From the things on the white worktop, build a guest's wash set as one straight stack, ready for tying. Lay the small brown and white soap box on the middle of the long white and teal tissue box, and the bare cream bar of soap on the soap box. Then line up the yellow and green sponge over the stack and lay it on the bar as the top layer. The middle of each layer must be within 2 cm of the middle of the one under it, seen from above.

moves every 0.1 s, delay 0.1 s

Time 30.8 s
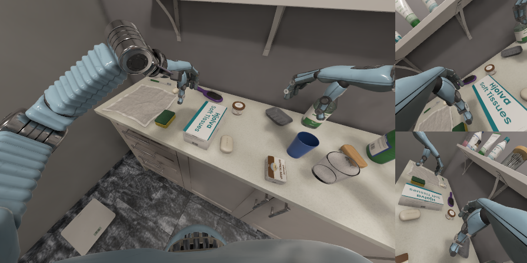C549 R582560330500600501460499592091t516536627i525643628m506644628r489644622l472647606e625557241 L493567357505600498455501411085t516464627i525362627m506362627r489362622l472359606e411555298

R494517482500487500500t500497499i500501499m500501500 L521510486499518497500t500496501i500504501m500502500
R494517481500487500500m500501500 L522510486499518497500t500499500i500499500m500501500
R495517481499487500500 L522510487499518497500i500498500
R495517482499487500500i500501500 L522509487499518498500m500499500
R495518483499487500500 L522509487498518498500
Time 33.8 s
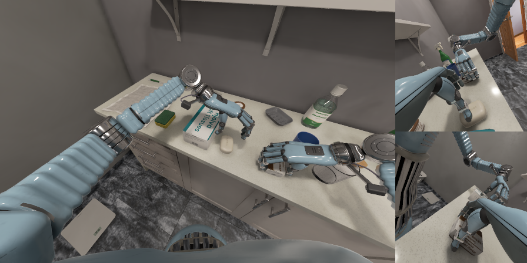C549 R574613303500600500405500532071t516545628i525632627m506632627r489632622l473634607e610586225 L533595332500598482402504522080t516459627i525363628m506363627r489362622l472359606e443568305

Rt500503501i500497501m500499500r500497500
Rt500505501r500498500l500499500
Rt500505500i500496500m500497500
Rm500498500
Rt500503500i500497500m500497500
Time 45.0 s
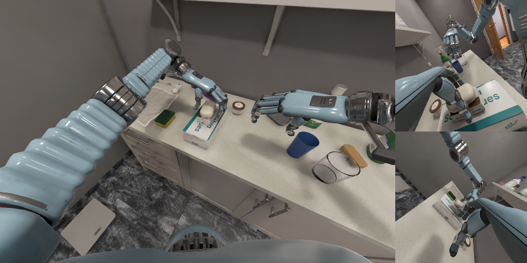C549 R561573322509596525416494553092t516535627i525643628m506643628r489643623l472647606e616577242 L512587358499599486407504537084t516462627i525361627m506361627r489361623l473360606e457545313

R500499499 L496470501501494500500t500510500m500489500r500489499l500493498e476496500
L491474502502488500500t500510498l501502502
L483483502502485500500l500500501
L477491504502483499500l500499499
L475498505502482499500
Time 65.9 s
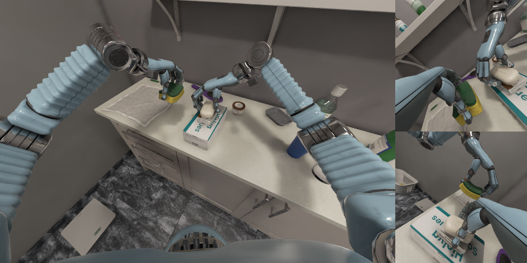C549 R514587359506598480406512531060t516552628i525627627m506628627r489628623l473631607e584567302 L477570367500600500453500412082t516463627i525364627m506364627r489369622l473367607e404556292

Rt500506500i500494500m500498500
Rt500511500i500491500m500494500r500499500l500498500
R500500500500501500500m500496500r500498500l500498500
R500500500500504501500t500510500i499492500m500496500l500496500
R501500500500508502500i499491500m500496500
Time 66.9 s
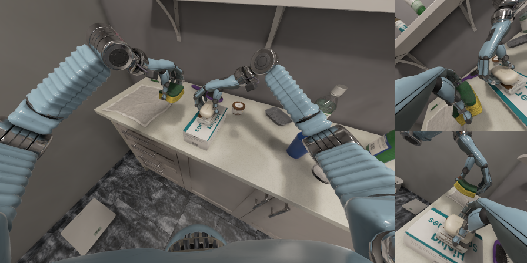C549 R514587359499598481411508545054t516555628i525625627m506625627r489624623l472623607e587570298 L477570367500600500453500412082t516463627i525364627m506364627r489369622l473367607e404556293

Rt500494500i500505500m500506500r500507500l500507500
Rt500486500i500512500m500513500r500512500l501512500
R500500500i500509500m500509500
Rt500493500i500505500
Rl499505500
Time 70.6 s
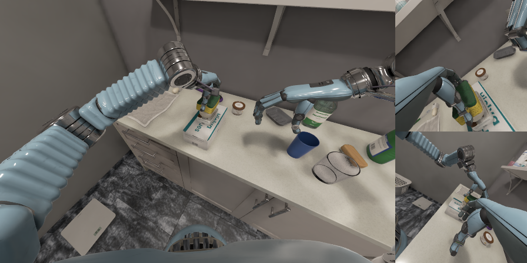C549 R562571321498598481413508549088t516537627i525641627m507641628r489642623l472644607e619565257 L513576358500600500453500412088t516466627i525361628m506361628r489365623l472362607e428559305

Lt500509498i500492499r500490499l501497500
Lt500505499r500494499l501501502
hold
Ll500498499
Lt500499500
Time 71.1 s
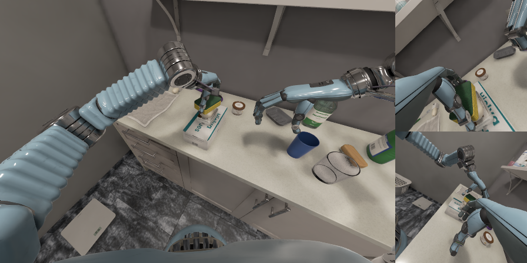C549 R562571321498598481413508549088t516537627i525641627m507641628r489642623l472644607e619565257 L513576358500600500453500412108t516478626i525345627m506345627r489345622l473346605e428559305

hold
hold
hold
hold
L498500500500506500500
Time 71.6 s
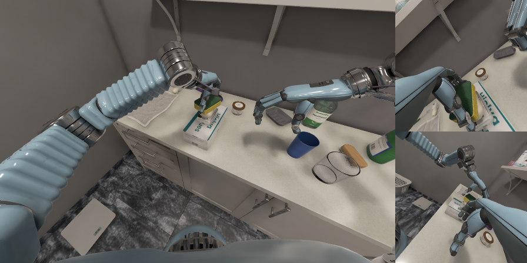C549 R562571321498598481413508549088t516537627i525641627m507641628r489642623l472644607e619565257 L513576358500600500453500412108t516477626i525345627m506345627r489344622l472344603e428559305

L498501500500513500500t500495500i500506500m500506500r500506500l500506503
L497502501500516500500t500491502i500512500m500512500r500512500l500509503
L497503501500516500500t500490501r500506500l500507502
L497503500500514500500t500494501r500505500
L498504500500511499500t500496499
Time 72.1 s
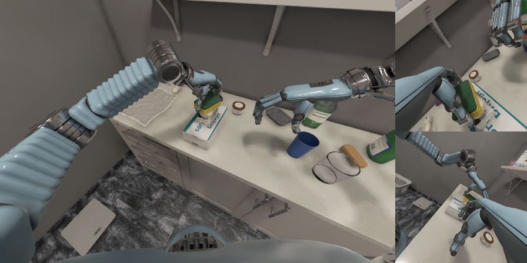C549 R562571321498598481413508549088t516537627i525641627m507641628r489642623l472644607e619565257 L512577359500600500432500427095t516468628i525356627m506356627r489353622l473353606e423559303

L499503500500506499500t500499501i500501500r500508500l500505500
L499501500t500497501i500503501m500502501l500506500
Lt500495501i500504501m500503501r500505500
hold
hold
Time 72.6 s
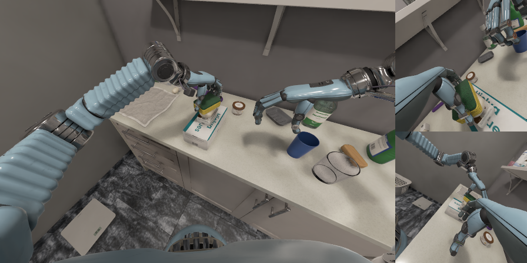C549 R562571321498598481413508549088t516537627i525641627m507641628r489642623l472644607e619565257 L512578359500600500426500432091t516465629i525359628m506358628r489361622l473359606e421559302

Lt500498499m500501500l500501500
L500500500500499500500i500501500
L501499499500492500500t500499499
L502498499500485500500t500499499r500502500
L502498499500482501500
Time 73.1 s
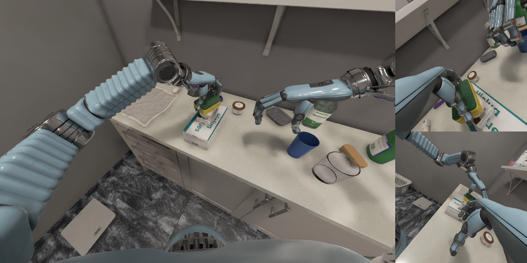C549 R562571321498598481413508549088t516537627i525641627m507641628r489642623l472644607e619565257 L512578359500600500433500426089t516465628i525360628m506358628r489361622l473360606e422559302

L502499499500482501500t500500499i500499500
L502501499501482500500
L502502500501484500500
L501502500500490500500t500503501i500497500m500497500r500497501l500496501
Lt500508501i500491500m500491500r500488501l499486498
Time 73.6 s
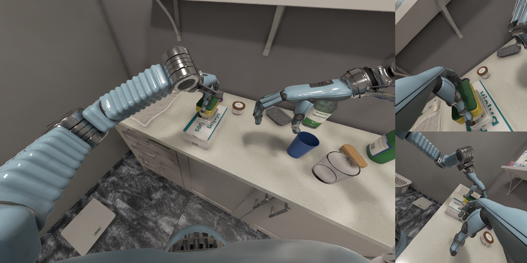C549 R562571321498598481413508549088t516537627i525641627m507641628r489642623l472644607e619565257 L513578359500600500458500409090t516465627i525359628m506358628r489362622l473360606e429560305

Lt500508501i500489500m500488500r500484500l499483494
Lt500511498i500490499m500490499r500487499l501494498
Lt500510497l501502502
Lt500505498l501503503
L500499499t500501500r500499500
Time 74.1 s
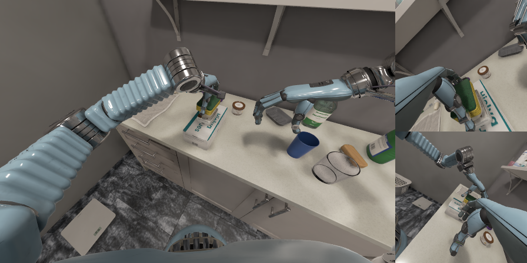C549 R562571321498598481413508549088t516537627i525641627m507641628r489642623l472644607e619565257 L513578359500600500461500408108t516478626i525346627m506345627r489345622l473346604e430560305

Lt500499500l500499500
Lt500500499l499497498
Lt500499500
hold
hold
hold
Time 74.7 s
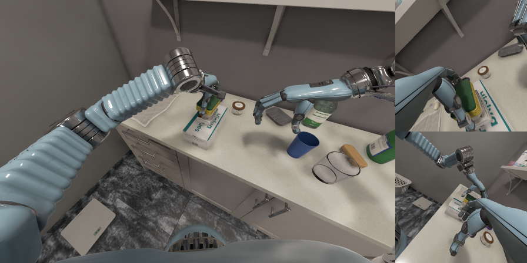C549 R562571321498598481413508549088t516537627i525641627m507641628r489642623l472644607e619565257 L513578359500600500461500408108t516477626i525345627m506345627r489344622l472344603e430560305

L500486500
L498470499
L491461494500501500500
L482460487
L471469479500501500500
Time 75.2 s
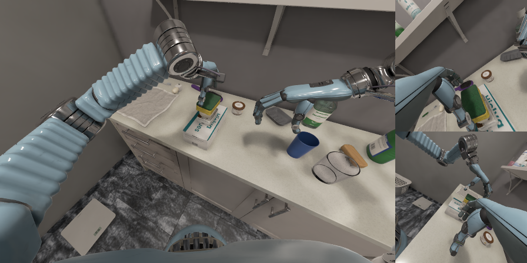C549 R562571321498598481413508549088t516537627i525641627m507641628r489642623l472644607e619565257 L511567358500600500460500408108t516477626i525345627m506345627r489344622l472344603e429555307

L462481474500502501500
L459489472
L462492472499501500500
L469494477499501500500e470496481
L478496484
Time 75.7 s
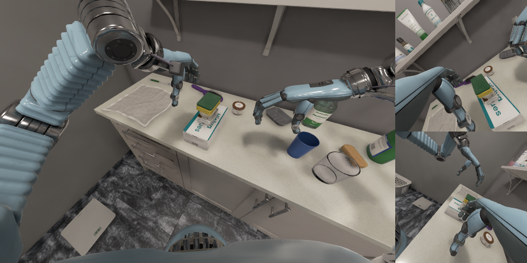C549 R562571321498598481413508549088t516537627i525641627m507641628r489642623l472644607e619566257 L491556343500600501458501409108t516477626i525345627m506345627r489344622l472344603e413551300

L488498492
hold
hold
hold
L500500499
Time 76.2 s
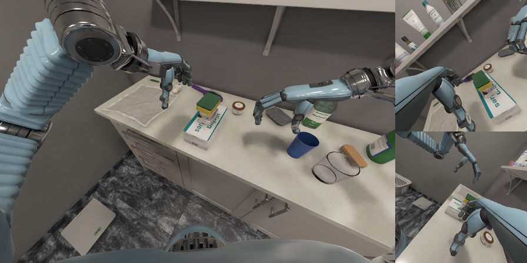C549 R562571321498598481413508549088t516537627i525641627m507641628r489642623l472644607e619566257 L486555340500600500458500409108t516477626i525345627m506345627r489344622l472344603e407550296

hold
hold
hold
hold
hold
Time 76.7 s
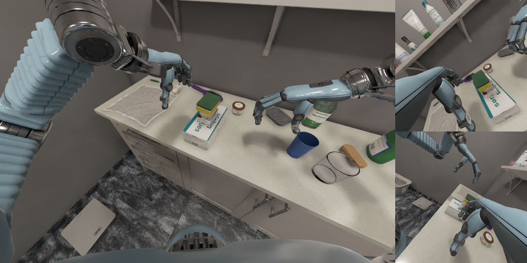C549 R562571321498598481413508549088t516537627i525641627m507641628r489642623l472644607e619566257 L486555340500600500458500409108t516477626i525345627m506345627r489344622l472344603e407550296

hold
hold
hold
hold
hold
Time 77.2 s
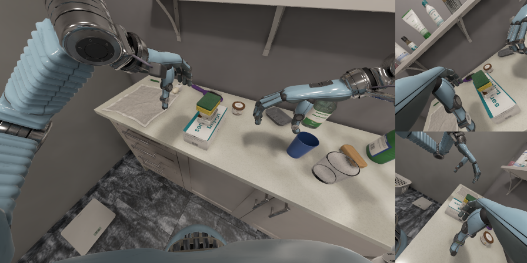C549 R562571321498598481413508549088t516537627i525641627m507641628r489642623l472644607e619566257 L486555340500600500458500409108t516477626i525345627m506345627r489344622l472344603e407550296

done
